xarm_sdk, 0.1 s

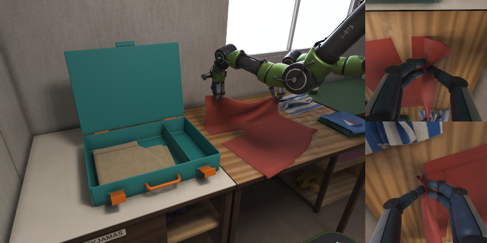R 665 -50 110, 0 0 -100, -99 11 0, 2, tips 0 -9 143, 12 9 144, -12 9 144. L 679 329 172, 0 0 -100, 99 -14 0, 0, tips 0 7 142, 12 -9 145, -12 -9 145. Base. Camera -256 950 620, 80 -37 -46, -43 -90 -1
right.set_servo_cartesian([665.1, -50.4, 110.2, -180.0, 0.3, -96.1])
right.set_gripper_position(11)
right.move_thumb(0.0, -9.5, 142.6)
right.move_index(11.5, 9.4, 144.4)
right.move_middle(-11.5, 9.1, 144.4)
left.set_servo_cartesian([679.1, 328.7, 171.8, -179.9, -0.1, 82.1])
left.set_gripper_position(0)
left.move_thumb(0.0, 7.4, 141.9)
left.move_index(11.5, -9.2, 144.6)
left.move_middle(-11.5, -9.0, 144.5)
base.move(0.0, 0.0, 0.0)

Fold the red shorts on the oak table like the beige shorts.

right.set_servo_cartesian([665.1, -50.5, 110.8, -179.8, 0.3, -96.1])
right.set_gripper_position(0)
right.move_thumb(0.0, 7.4, 134.1)
right.move_index(11.5, -3.5, 139.0)
right.move_middle(-11.5, -4.7, 138.4)
left.set_servo_cartesian([679.1, 328.6, 172.5, -180.0, -0.1, 82.1])
left.move_thumb(0.0, -8.4, 133.7)
left.move_index(11.5, 4.6, 138.4)
left.move_middle(-11.5, 3.8, 139.0)
